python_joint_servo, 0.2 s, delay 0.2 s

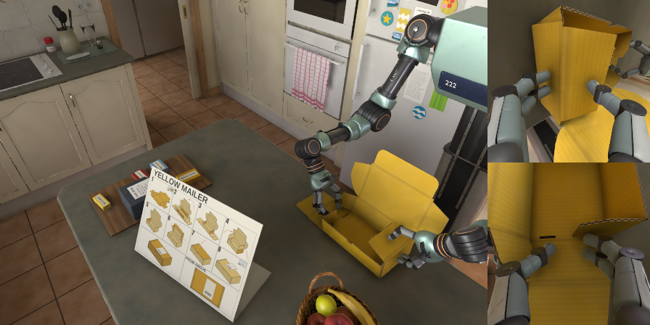R joints 20 6 73 43 -95 -1, 520 -138 37, -2 61 -79, 100 4 0, 38, tips 0 -27 144, 12 29 146, -12 27 145. L joints 16 4 84 46 -96 98, 510 110 78, 3 -66 -75, 2 -75 66, 51, tips 0 35 145, 12 -34 147, -12 -34 147. Torso joints 878. Base. Camera 1219 407 942, -41 -66 -63, -83 56 -4
right.servo_j([0.349, 0.097, 1.271, 0.749, -1.650, -0.020])
right.gripper.move(0.038)
right.move_thumb(0.000, -0.027, 0.144)
right.move_index(0.012, 0.029, 0.146)
right.move_middle(-0.012, 0.027, 0.145)
left.servo_j([0.277, 0.074, 1.469, 0.804, -1.680, 1.704])
left.gripper.move(0.051)
left.move_thumb(0.000, 0.035, 0.145)
left.move_index(0.012, -0.034, 0.147)
left.move_middle(-0.012, -0.034, 0.147)
torso.move(0.878)
base.move(0.000, 0.000, 0.000)

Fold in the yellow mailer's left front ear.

right.servo_j([0.341, 0.012, 1.274, 0.669, -1.631, -0.004])
right.gripper.move(0.058)
right.move_thumb(0.000, -0.037, 0.145)
right.move_index(0.012, 0.040, 0.147)
right.move_middle(-0.012, 0.036, 0.146)
left.servo_j([0.278, 0.074, 1.464, 0.802, -1.679, 1.701])
left.gripper.move(0.050)
left.move_thumb(0.000, 0.033, 0.146)
